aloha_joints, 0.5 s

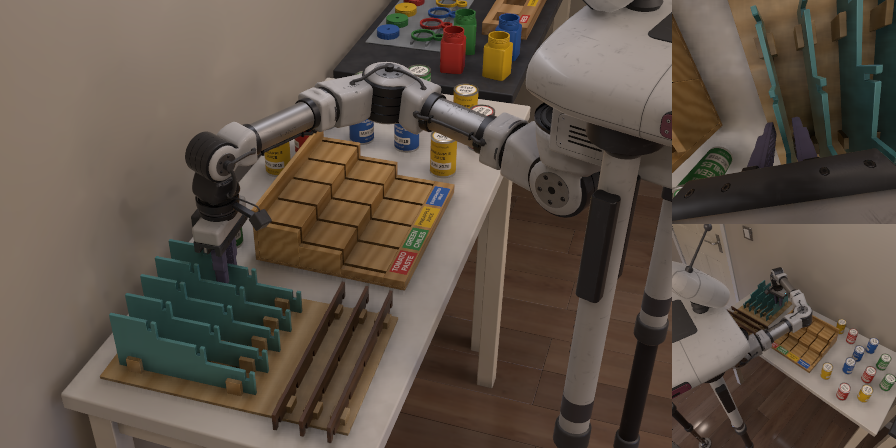R joints 6 96 -88 89 -84 92 -117, 682 345 67, 0 -1 -100, -32 95 -1, 24. Torso joints 593. Base. Camera -276 1234 1056, 51 -64 -57, -79 -61 -3
[0.113, 1.679, -1.538, 1.548, -1.467, 1.611, -2.034, 0.22, 0.593, 0.000, 0.000, 0.000]

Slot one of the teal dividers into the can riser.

[0.113, 1.679, -1.538, 1.548, -1.467, 1.612, -2.034, 0.00, 0.593, 0.000, 0.000, 0.000]
